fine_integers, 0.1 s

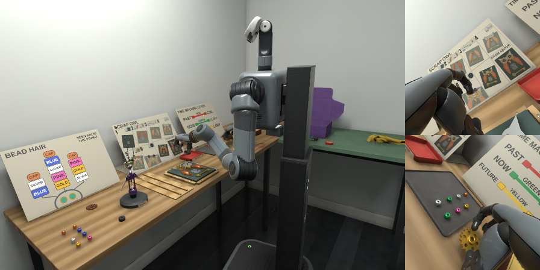R 392 -415 836, 0 0 -100, 98 19 0, 22, tips 17 19 107, 26 73 109, 6 44 69, -13 41 61. L 478 90 919, 42 -6 -90, -90 10 -43, 29, tips 17 -15 108, 27 -77 109, 6 -44 75, -13 -40 66. Base. Camera -272 1169 1378, 47 -84 -28, -88 -48 -4
39161,-41490,83553,-19941,-24266,-89,2243,1733,1950,10750,2639,7326,10865,560,4358,6877,-1331,4108,6081,47794,8987,91904,-18773,21003,-4785,2857,1699,-1521,10784,2672,-7694,10935,560,-4360,7462,-1312,-4033,6631,0,0,0

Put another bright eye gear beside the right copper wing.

40320,-37375,86140,-20614,-23788,-5,759,1733,2750,10550,2539,6526,10565,560,4398,6753,-1331,4208,5881,44749,13686,91588,-19493,19894,-3764,2877,1741,-1544,10781,2639,-7652,10946,560,-4368,7412,-1316,-4033,6625,-2,0,0
